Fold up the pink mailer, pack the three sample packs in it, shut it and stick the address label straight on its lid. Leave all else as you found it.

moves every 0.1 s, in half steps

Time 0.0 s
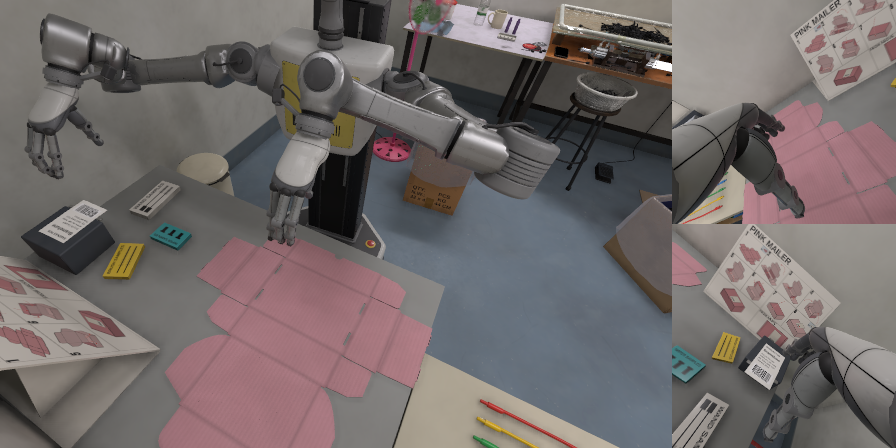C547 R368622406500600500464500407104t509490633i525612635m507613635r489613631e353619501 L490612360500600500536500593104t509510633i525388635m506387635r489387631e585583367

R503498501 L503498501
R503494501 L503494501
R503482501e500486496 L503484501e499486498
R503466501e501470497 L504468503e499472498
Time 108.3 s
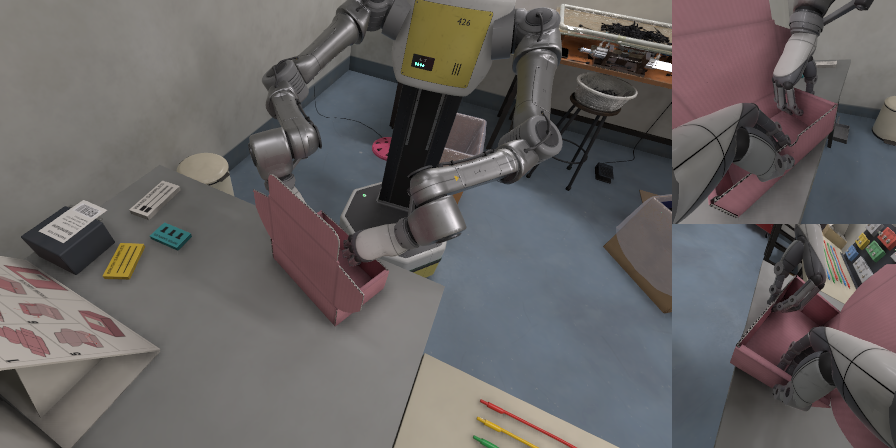C547 R489659386486598517562522425021t516537633i525573634m506575634r489573631e476611482 L525658375484591539595503531000t518456633i525439635m507445635r489446631e623607419

R489520512494500495500t501515495i499490498m500495499e488510516 Lt491474488m499508496
R487518514481500485500t501516494i499489498 Lt491474488
R485518515475500480500t501516494m500495499r500497499 Lt491474488
R487518512475500478500t501516494i499488498m500495499 Lt491474488
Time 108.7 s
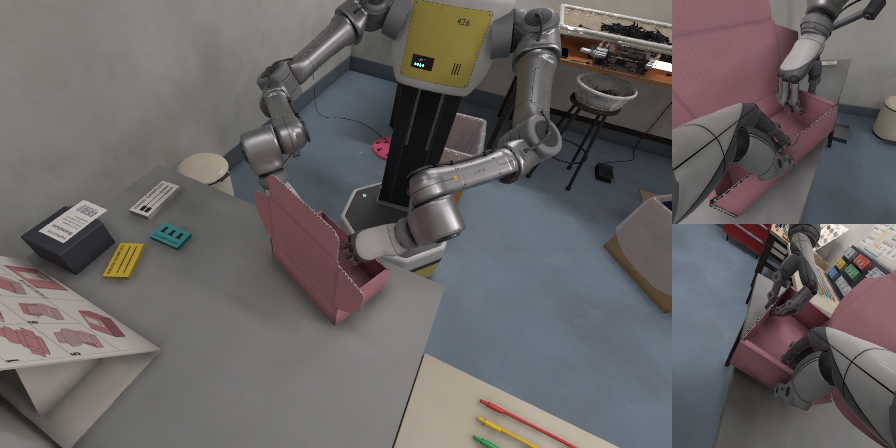C547 R488660387498600501564502423018t517540632i525574635m507575635r489574631e471615489 L525658375485591539595503531000t518456633i525439635m507445635r489446631e623607419

R488516510474502476500t501516494i498487497m500494498 Lt491474488
R490516509472502477500t501516494i498486496 Lt491474488
R492516509472500477500t501516494i498485496m500493498 Lt491474488
R492514509473500479500t500516494i498484496 Lt491474488
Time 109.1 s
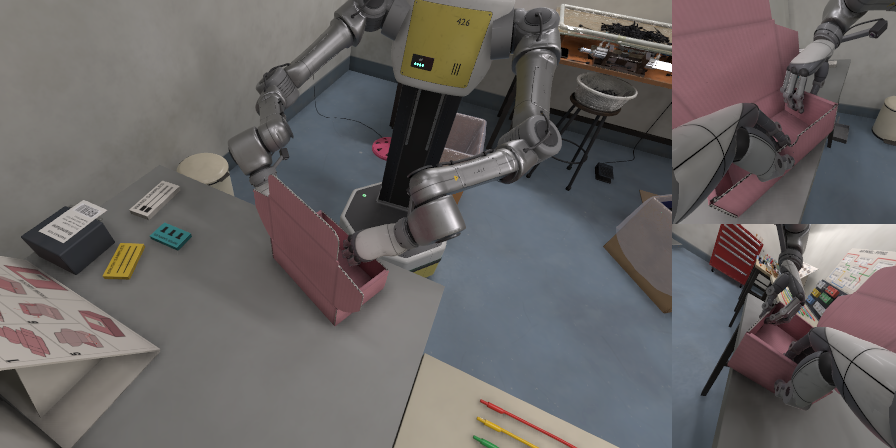C547 R488661387516597481562475425016t518543630i525575635m507576635r489576632e468623499 L525658375485591539595503531000t518456633i525439635m507445634r489446631e623607419

R493514506475502480500t500515494i498482495m499491497 Lt491474488
R497512503488502489500t500515494i498481494r500493498 Lt491474488
R502508499506500505500t500514495i498480494m499489496 Lt491474488
R503506497520500517500t499513495 Lt491474488
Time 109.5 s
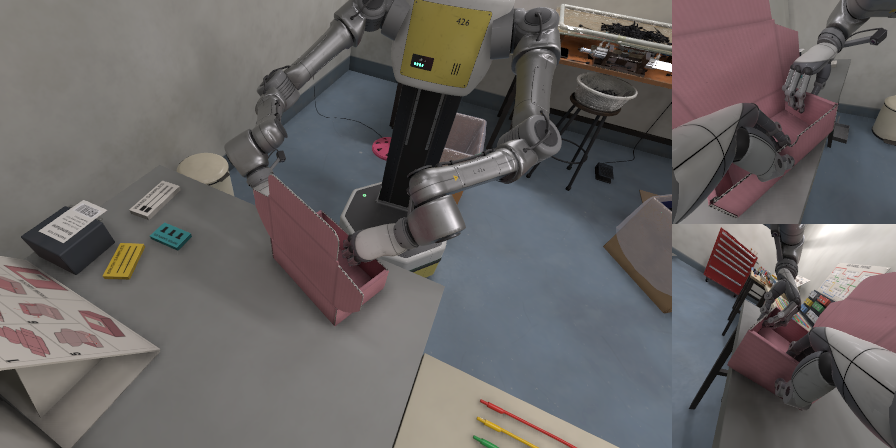C547 R488661387520595476561469427015t518545630i525575636m506576635r489576632e468627502 L525658375485591539595502531000t518456633i525439635m507445634r489446631e623607419

R505506494527502521500t500513495m500490496 Lt491474488
R505508494528502523500t500514495 Lt491474489
R503510495528502525500t500516493m500492497r500495499 Lt491474489
R503512495530502525500t500518493i498484495m500493498 Lt491474489
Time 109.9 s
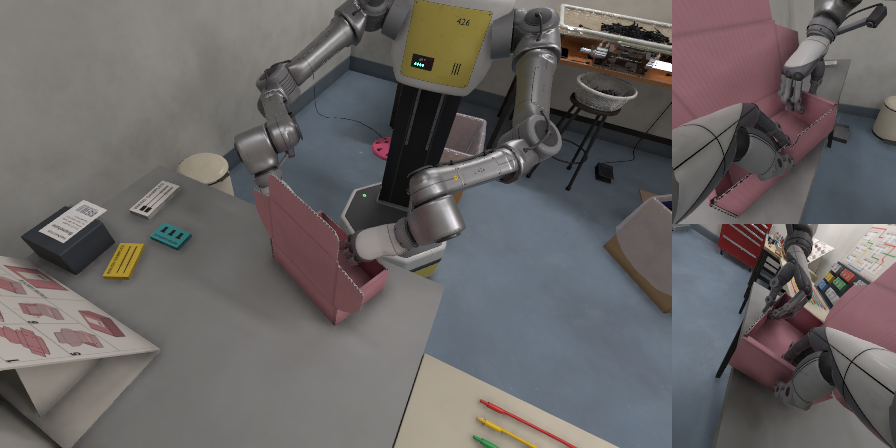C547 R488660387501600498564497423016t517541631i525572634m507573634r489573630e469618493 L525658375485591539595503531000t518456633i525439635m507445635r489446631e623607419

R503514497532500524500t501519492m500494499r500497500 Lt491474488
R501514498527500521500t501521491i498486496m500496499 Lt491475488
R498516501520502517500t501522490 Lt491475488
R497516503514500513500t502524489i499488497 Lt491475488
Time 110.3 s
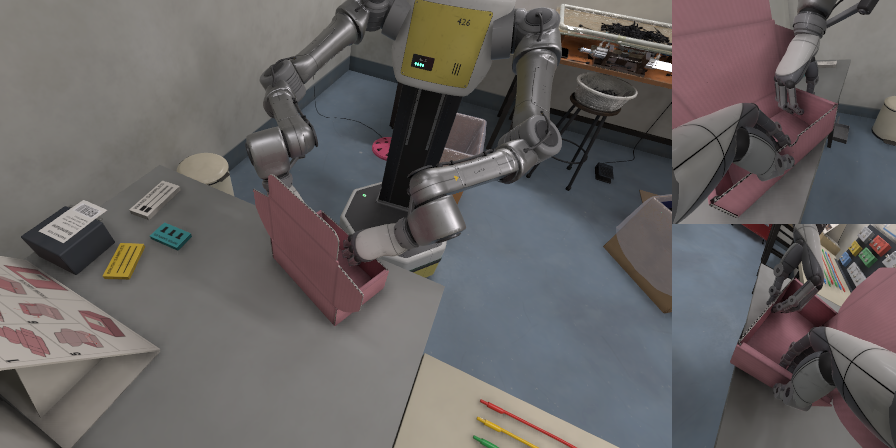C547 R489660386488598514562518424017t517538633i524570633m507573633r489571630e474612484 L525658375485591539595503531000t518456633i525439635m507445635r489446631e623607419

R495516504508500506500t502524489 Lt491475488
Rt502525489 Lt491475488i497517492
Rt502525489i499489498m499497500 Lt491475488
Rt502525488 Lt492475488
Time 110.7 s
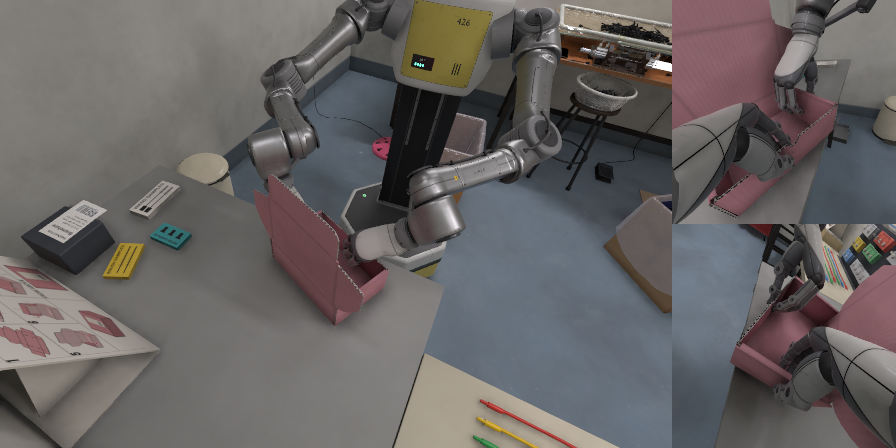C547 R489660386488598515562519424017t517538633i525570633m506573633r489571630e475611483 L525658375485591539595503532000t518456633i526439635m507445635r489446631e623607419

R493516506500500500500t502526488 Lt492475489i496517493
R493516506497500497500t502525489 Lt492475489
R492514509489500491500t502523490i498487497m500494499r499497500 Lt492475489
R490514509481500485500t502523490 Lt492475489
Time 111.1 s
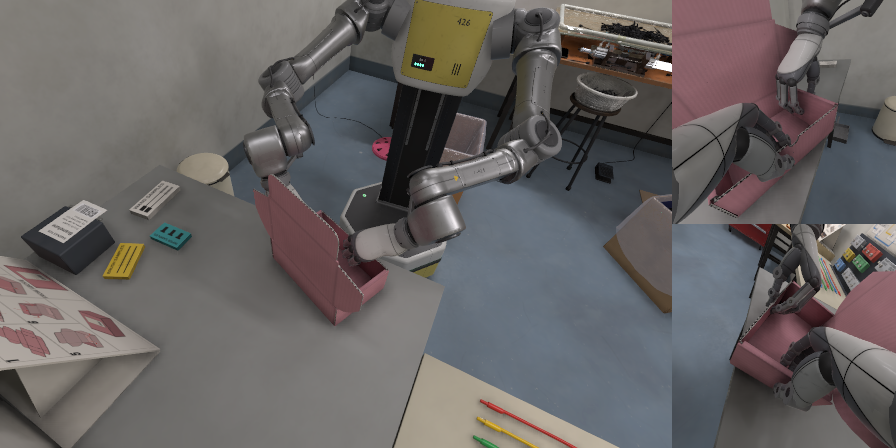C547 R489660386492599509563512423017t517539632i525571634m506573634r489572631e473613486 L525658375485591539595503532000t518456633i526439635m506445634r489446631e623607419

R490516509475500480500t502522490 Lt492475489
R490516509472500477500t502522490i499486496r500496499 Lt492475489
R490514509472500477500t501521491 Lt492475489
R490514509472500477500t501520492r500495498 Lt492475489
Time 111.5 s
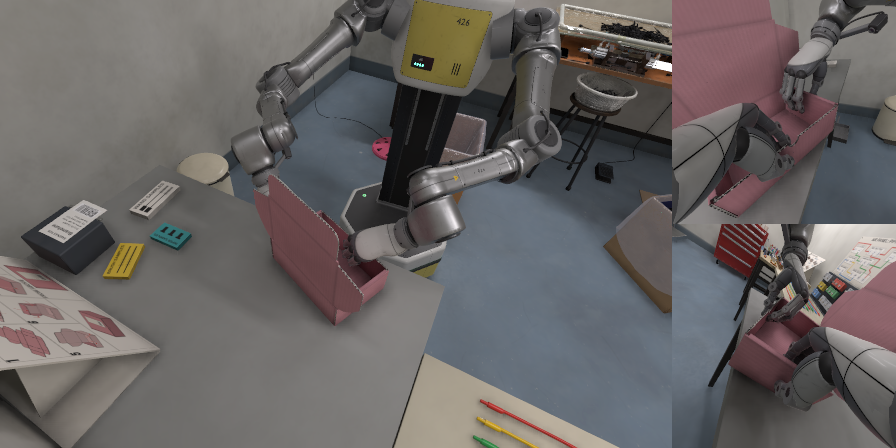C547 R488661387511598486563483424013t518543630i525572634m506573635r489573632e469621497 L525658375485591539595502531000t517456633i526439635m506445634r489446631e623607419

R494514508472502477500t501518492i498484495r500494498 Lt492474489
R495512506475502480500t500516493m500493497 Lt492474489
Rt500514494 Lt492474488
R501506498505500503500t499512495r500493498 Lt492474488
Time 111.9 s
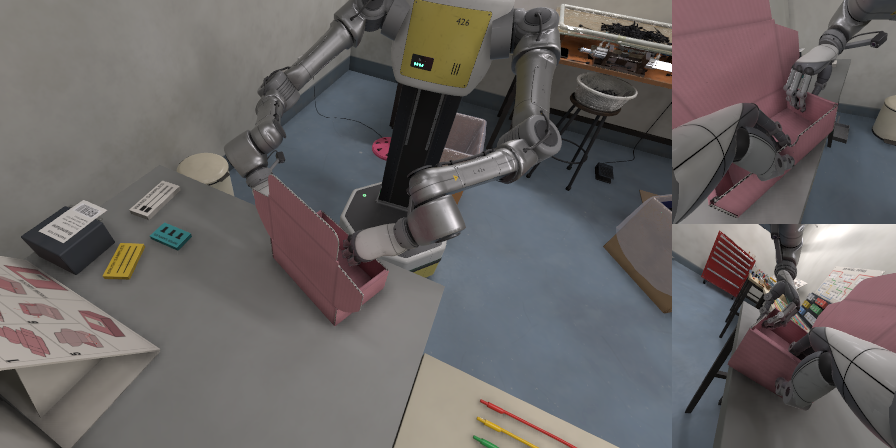C547 R487661388521594474560467427009t518546629i524571634m507572634r489573631e468628504 L525658375485591539595502531000t517456633i526439635m506445634r489446631e623607419

R505504494519502515500t499512496 Lt492474488i496517492
R507504494527502521500t499512496 Lt492474488
R507506494530502525500t499513495 Lt492475488i496518492
R505508494530500525500t500517494i499484496m500494499 Lt492475488
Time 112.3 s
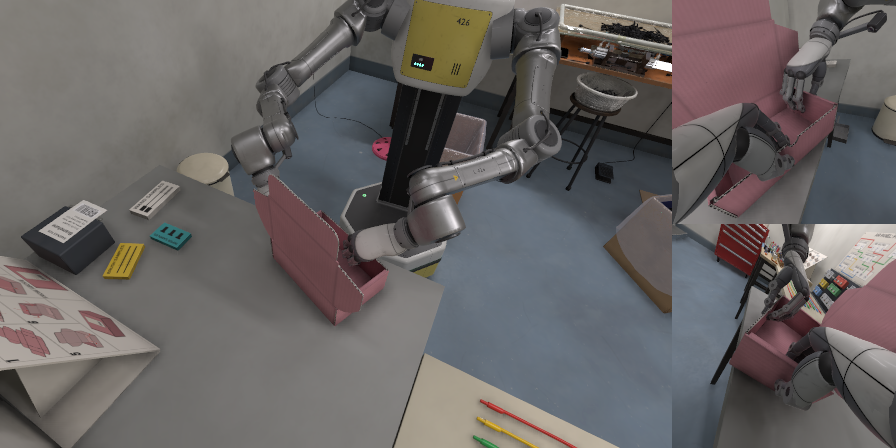C547 R488661387506600493563491423010t518543630i524569634m506570633r489570630e469621496 L525658375485591539595502531000t518456633i524440635m506445635r489446631e623607419

R505508494528500525500t500518493i499485496r500496499 Lt492475488
R505510494530502525500t501519492r500497500 Lt492475489i498519492m500509496
R503512497527502521500t501522491i498485496m500495499r500498500 Lt492475489
R501512498519500515500t501523490i498486496 Lt492475489i497518492
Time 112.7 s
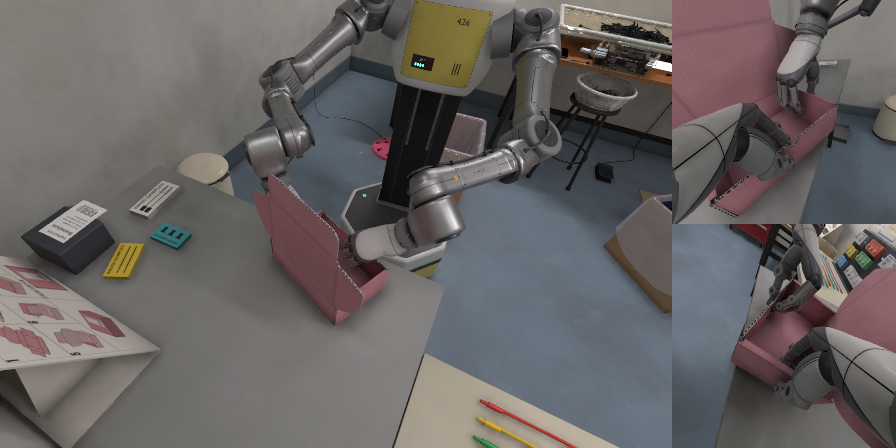C547 R488660386490599512562516424010t517541632i525566634m507568633r489568630e473613485 L525658375485591539595503531000t517457633i526440635m508445635r489446631e623607419

R500512500512500511500t502524489i498487496 Lt492474488i496517492m498507496
Rt502525488m499497499 Lt492474488m498507496
Rt502526488i499488496r500499500 Lt492474488i498518492m498508496
Rt502526488 Lt492475488i496518492m499509495
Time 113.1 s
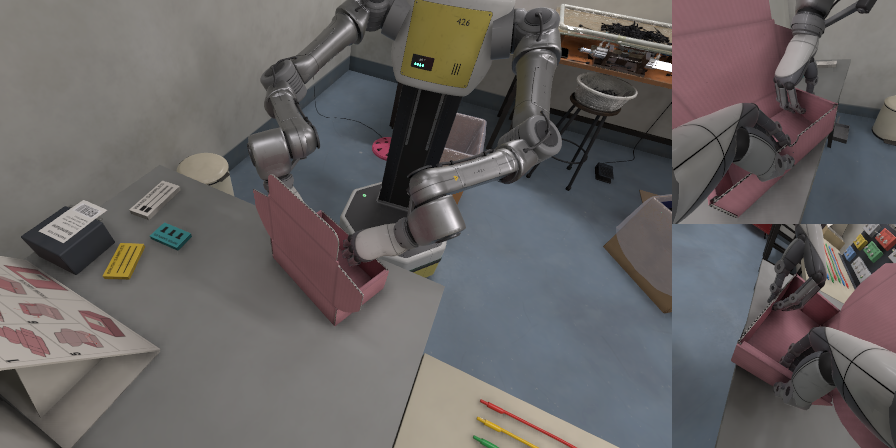C547 R488660386487598515562520424010t517540632i525566633m506567633r489568630e475611483 L525658375485591539595503531000t518456633i526439635m506445634r489446631e623607419

Rt502526489i499489497m500498500 Lt492475488
Rt502526488 Lt492475489
Rt502526488r500499500 Lt492475489i498519492
R497514503499500498500t502526488 Lt492475489i499519491
R495514506494500493500t502526488 Lt492475489
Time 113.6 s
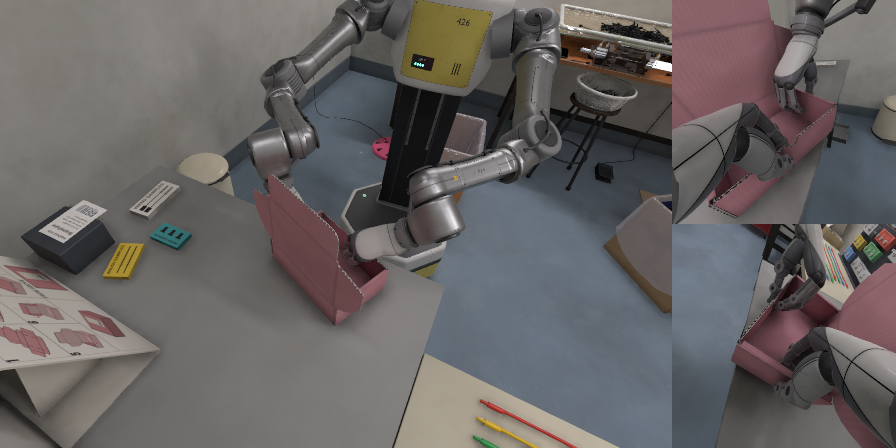C547 R488660386487598515562520424010t517541632i525566634m506568633r489568631e474611483 L525658375485591539595503531000t518456633i522440634m506445634r489446631e623607419

R493512506486498487500t502526488 Lt492475488
R494512508478500481500t502525488i498488496r500498500 Lt492474488i496517492
R492514509472500477500t502525488m500497499 Lt492474488i495516493
R492514509470500475500t502524489i498487496r500497499e481538549 Lt492474488
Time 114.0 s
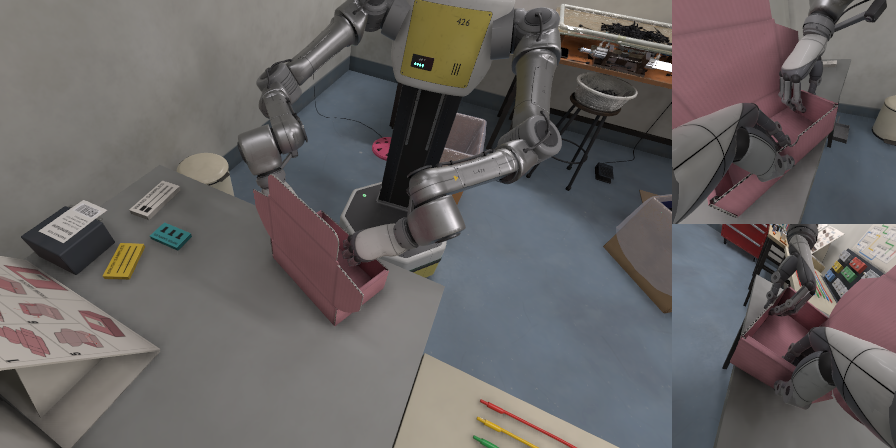C547 R488660387498600502563503422009t517543632i525567634m506568634r489568631e470617492 L525658375485591539595502532000t517457633i525440634m506446634r489446631e623607419

R494512508471500477500t501522490r500496499 Lt492474488i497518492
R495512506472500477500t501520491i498486495m500496498 Lt492474488
R499512502472500477500t501519492i498484495m500494499r500495499 Lt492474488
R501510502475500478500t500518492i498484494m500493498 Lt492474488
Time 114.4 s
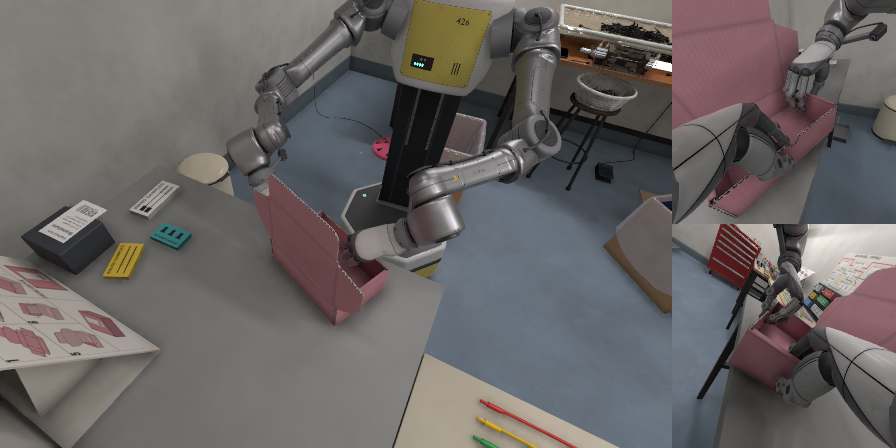C547 R487661388515597481562475425004t518547630i524566634m506568634r489569631e467625502 L525658375485591539595502531000t518456633i524440634m506445634r489446631e623607419

R502508499491500490500t500517493 Lt492474488
R505506496508500506500t500517493i498483494r500493498 Lt492474488
R508504493521502517500t500516493 Lt492474488
R508504493528502523500t500517493 Lt492474488
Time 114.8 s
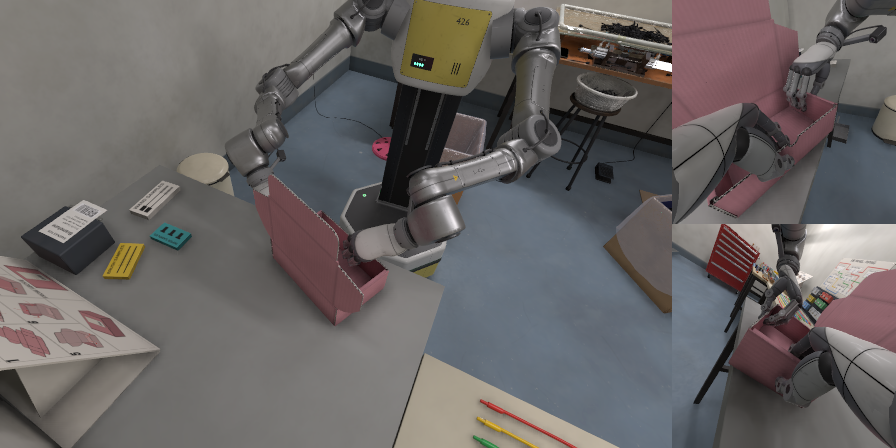C547 R487661388516597481562475425003t518547630i524566635m507567634r488568632e467624501 L525658375485591539595502531000t518456633i524440634m506445634r489446631e623607419

R508506491528500525500t500518492 Lt492474488
R508508491530500525500t500518492i499485494 Lt492474488
R508508493529502523500t500519491m499495498 Lt492474488
R507508494529502523500t500520491r500496499 Lt492474488
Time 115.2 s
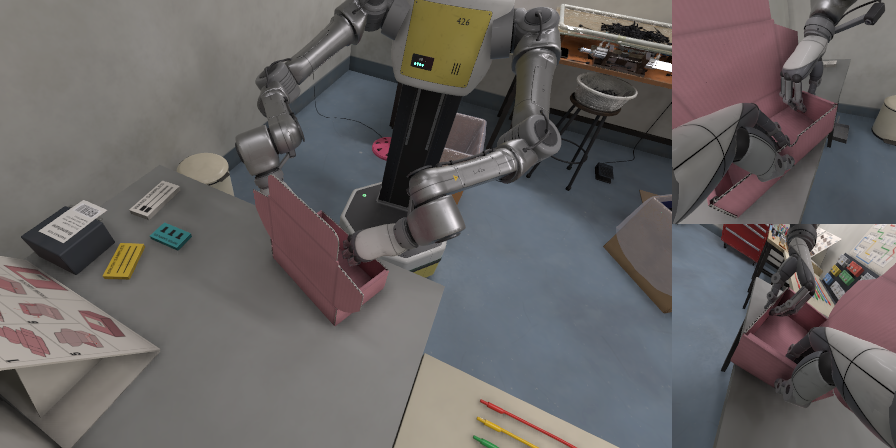C547 R488661387498600502563503423004t518545631i524564634m506566633r488566631e470615490 L525658375485591539595502531000t518456633i524440634m506445634r489446631e623607419

R507510494525500520500t500521491m500497499 Lt492474488
R505510496517500516500t500522490i498487495r500497499 Lt492474488
R504510499509500510500t500523489 Lt492474488
R502510499t500523489 Lt492474488
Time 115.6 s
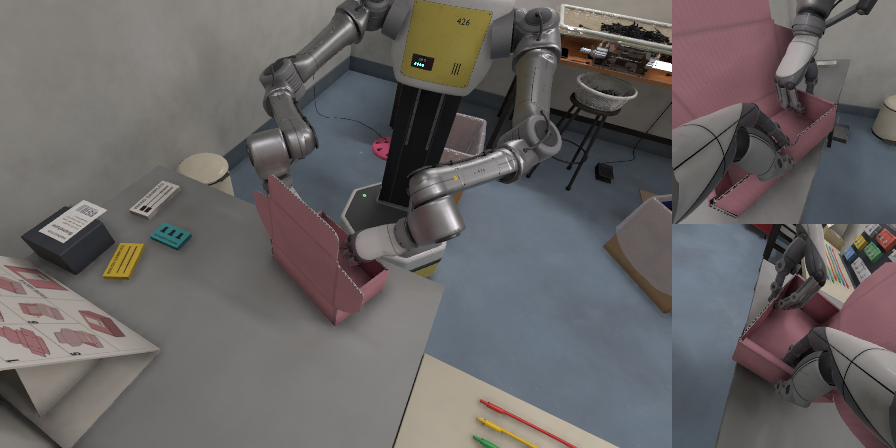C547 R488661387487598515562520424005t518544632i524564634m507565633r488565631e474610483 L525658375485591539595503531000t518456633i524440635m506445634r489446631e623607419

Rt500524489r500499500 Lt492474488
R500510500502500499500t500524489 Lt492474488
Rt500524489 Lt492474488
Rt500524489 Lt492474488
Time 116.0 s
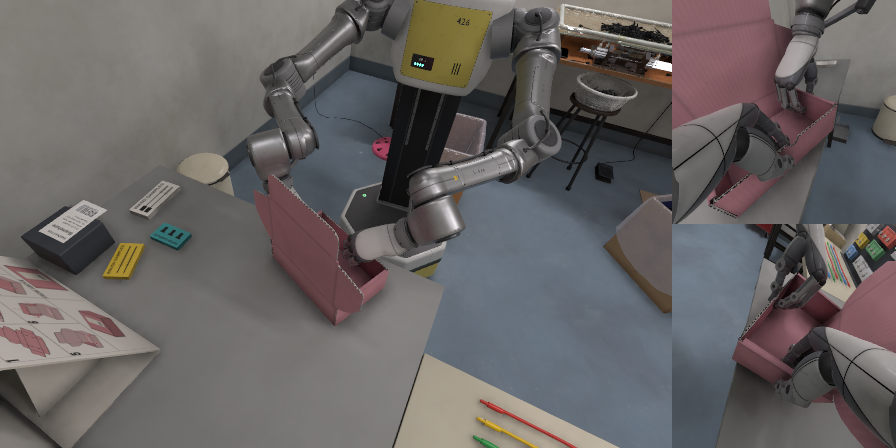C547 R488661387487598516562521424005t518543632i524564634m507565633r488565631e474610483 L525658375485591539595503531000t518456633i524440635m506445634r489446631e623607419

R500500500t500524489i499488496 Lt492474488
Rt500524489 Lt492474488
Rt500523489r500497499 Lt492474488
Rt500523489i498487495 Lt492474488
Rt500523489 Lt492474488
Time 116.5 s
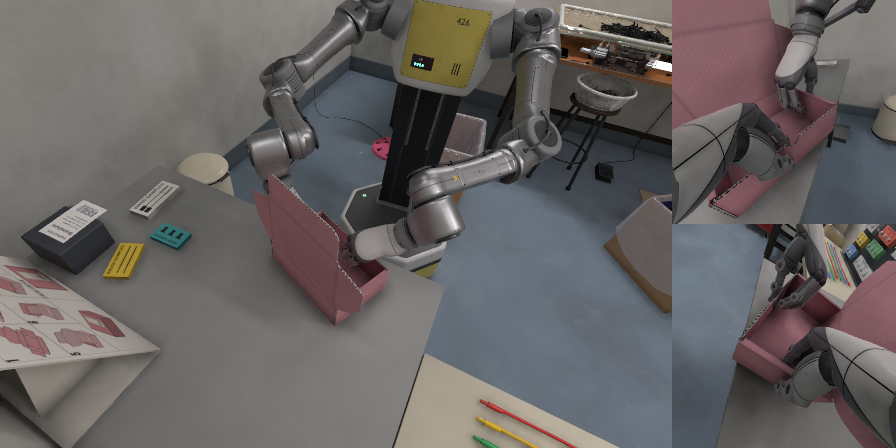C547 R488660387487598517562521424005t518544632i524564634m507566633r488565631e474610483 L525658375485591539595502531000t518456633i524440635m506445634r489446631e623607419

R501498502t500523489 Lt492474488
Rt500523489r500498499 Lt492474488
R502500499t500525489i499485495m500495499 Lt492474488
Rt500525489 Lt492474488
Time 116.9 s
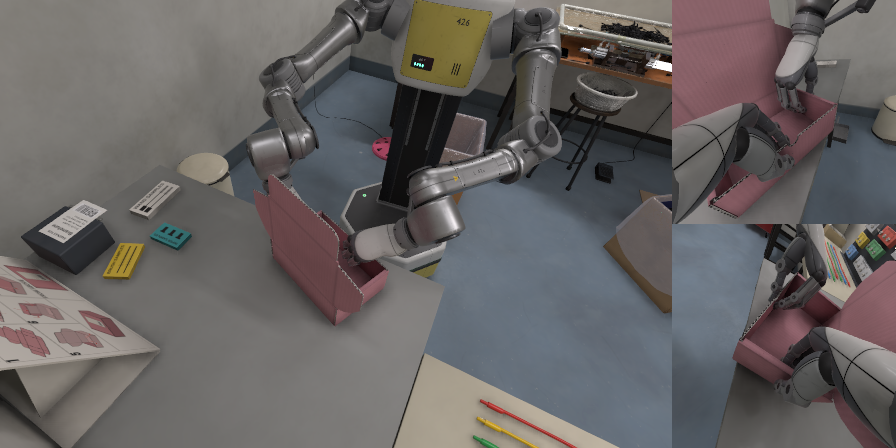C547 R488660387487598517562521424005t518544632i524564634m507566634r488566631e474610483 L525658375485591539595502531000t518456633i524440635m506445634r489446631e623607419

R501498502t500525489 Lt491474488
Rt500525488 Lt491474488
Rt500525488 Lt491474488
Rt500525488 Lt491474488
Rt500518492i498489496m499496498r500498500 Lt491474488
Rt500505498i499497499m500499500r500499500 Lt491474488
Rt500499500i500501500m500501500r500501500 Lt491474488
Lt491474488
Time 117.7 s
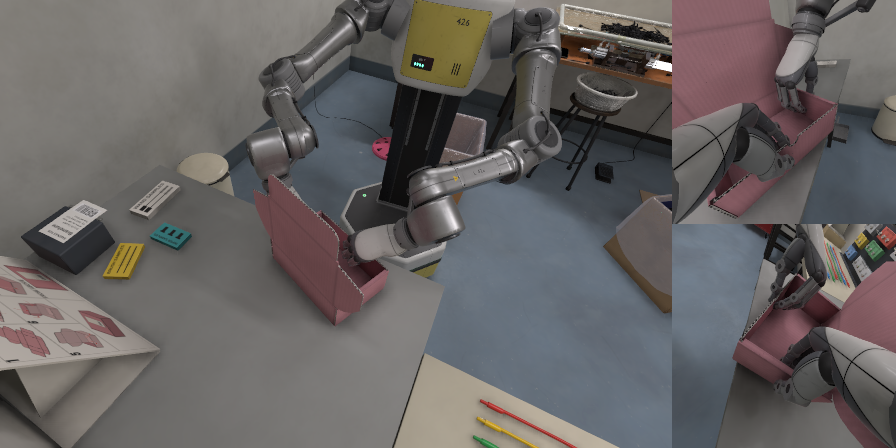C547 R488660387487598516562521424006t518543633i525565635m507566634r488566631e474610483 L525658375485591539595502531000t518456633i524440635m506445634r489446631e623607419

Ri501501500m500501500r500501500 Lt491474488
Rt500499500i500501500m500501500r500501500 Lt491474488
R502500501t500497500i500503500m500504500r500504500 Lt491474488
Rt498489500i500507500m500507500r500506500 Lt491474488
Rt498489501i500508500m500507501 Lt491474488
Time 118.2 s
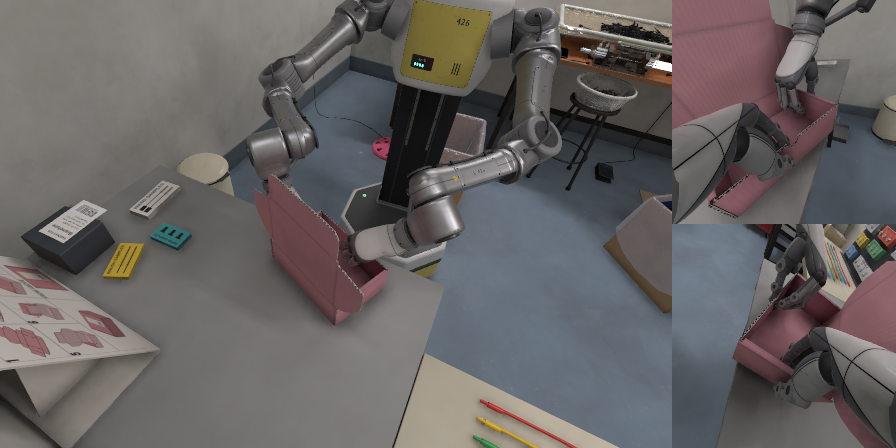C547 R488660387487598516562521424015t517539633i525570635m507571634r488571631e474610483 L525658375485591539595502531000t518456633i524440635m506445634r489446631e623607419

Ri500504500m500503501r500502500 Lt491474488
Rt499496501i499500500 Lt491474488
Ri500497500m500498500 Lt491474488
Rt500499500m500498500 Lt491474488
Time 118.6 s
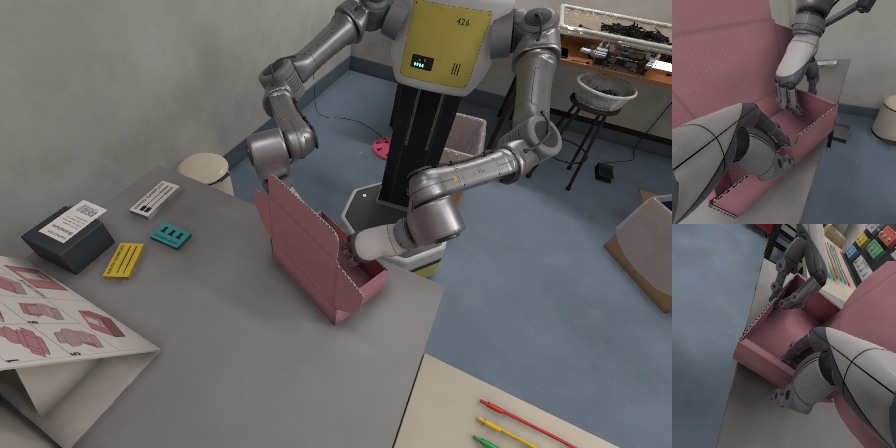C547 R488660387487598516562521424027t515530634i525573635m507574635r488573631e474610483 L525658375485591539595502531000t518456633i524440635m506445634r489446631e623607419

Rt500499500 Lt491474488
R502496501 Lt491474488
R502490501 Lt491474488
R504478501498500499500 Lt491474488m500508496
R507458504 Lt491474488
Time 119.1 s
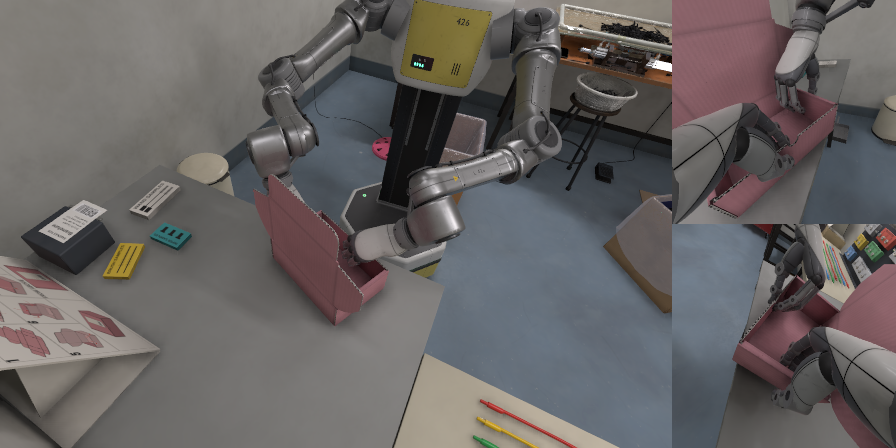C547 R488658387487598516562520424026t515529634i525572635m507573635r488573631e473609483 L525658375485591539595502531000t518456633i524440635m506445634r489446631e623607419

R506440507498500499500 Lt491474488
R501438510497500497500 Lt491474488
R498448513 Lt491474488
R492466517 Lt491474488
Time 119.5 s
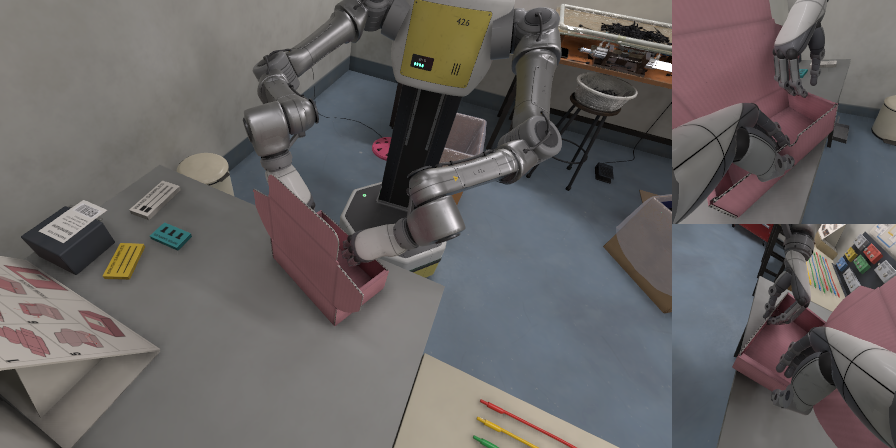C547 R488646389489598514562518424026t515529634i525572635m507573635r488573631e470605485 L525658375485591539595502531000t518456633i524440635m506445634r489446631e623607419

R492482515 Lt491474488
R494492508 Lt491474488
Lt491474488
R502498501 Lt491474488
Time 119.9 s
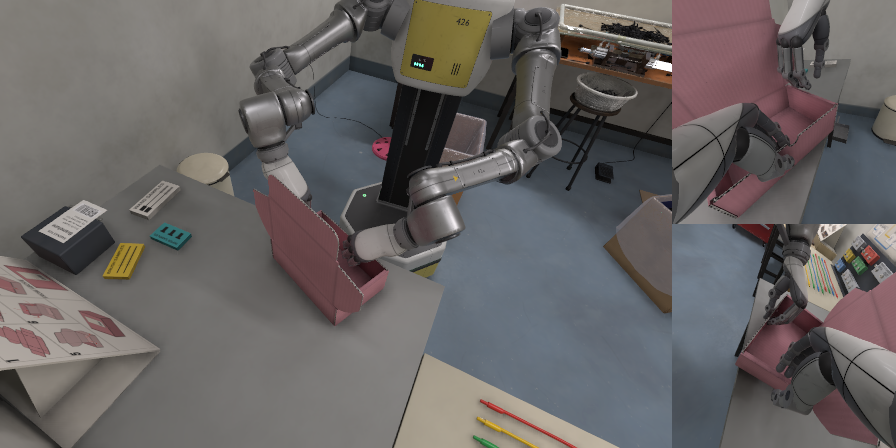C547 R487644391489598514562518424027t515529634i525572635m507572635r488573631e468605487 L525658375485591539595502531000t518456633i524440635m506445634r489446631e623607419

Lt491474488
R502502501 Lt491474488
R499510504500502500500 Lt491474488
R500518506 Lt491474488
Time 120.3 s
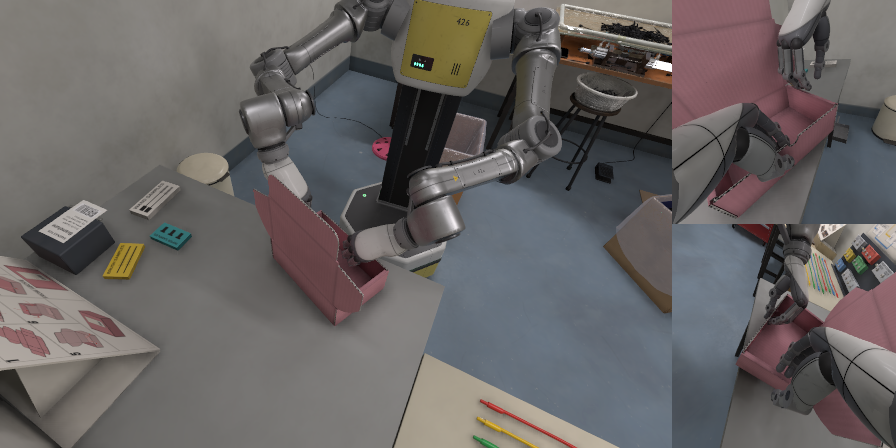C547 R487645391489598514562518424027t515529634i525572635m507573635r488573631e468605487 L525658375485591539595502531000t518456633i524440635m506445634r489446631e623607419

R499522504500502500500 Lt491474488
R501522502 Lt491474488
R501524502i500502501 Lt491474488
R499530504 Lt491474488
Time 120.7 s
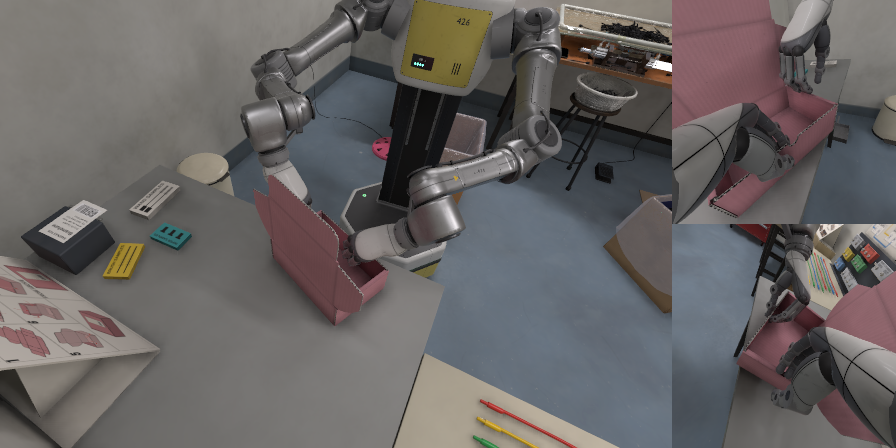C547 R487647391490599513562516423023t515529634i525568634m507570634r488573631e468607488 L525658375485591539595503531000t518456633i524439635m506445634r489446631e623607419

R497530505i500506503 Lt491475488
Rm500505502 Lt491475488
Ri500509504m500506503 Lt491475488
Ri501512503m500508504 Lt491475489
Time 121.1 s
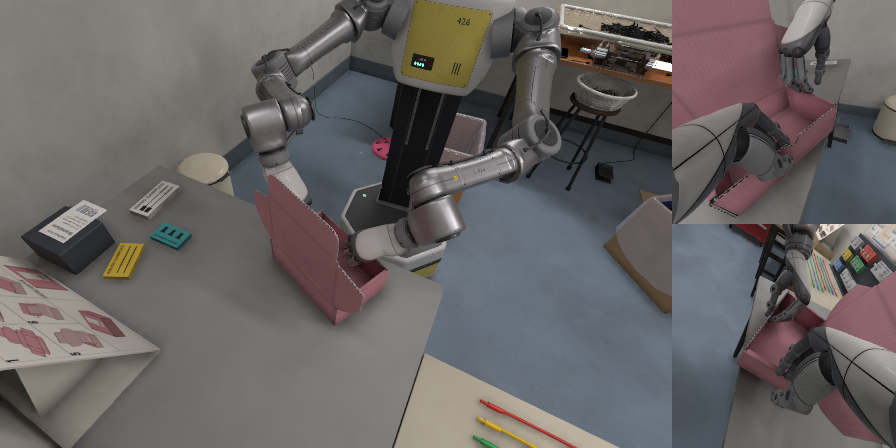C547 R487648391490599512562516423021t515529634i524565634m506568633r488572631e468608488 L525658375485591539595503531000t518456633i524439635m506445634r489446631e623607419

Ri501514503m500509504 Lt491475489
Ri501515503m500509504 Lt491475489
Ri501516503m500510505 Lt491475488
R497524503i501517503m500511505 Lt491475488
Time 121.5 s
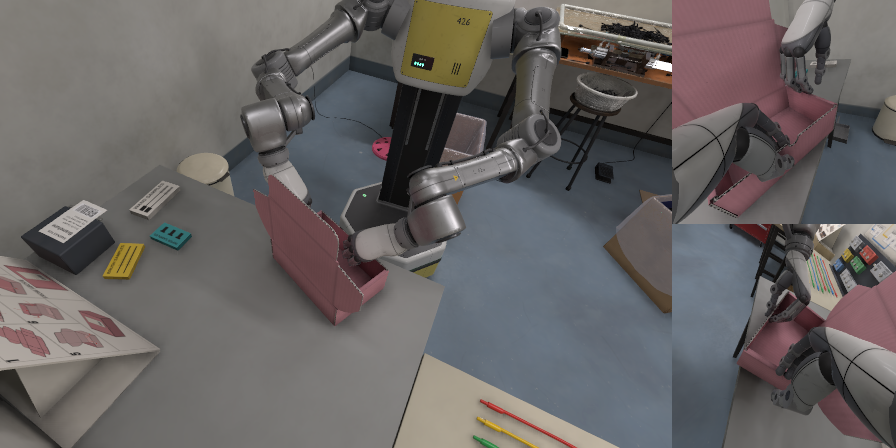C547 R487647391490599512562516423022t515529634i524566634m506569633r488573631e468608488 L525658375485591539595503531000t518456633i524439635m506445634r489446631e623607419

R499516502i502518503 Lt491475488
R499502502i502519503m500511505 Lt491475488
R499480504i502519503m500511505 Lt491475488
R499460513501502498500t500498500i502519502m500512504r500502500 Lt491474488
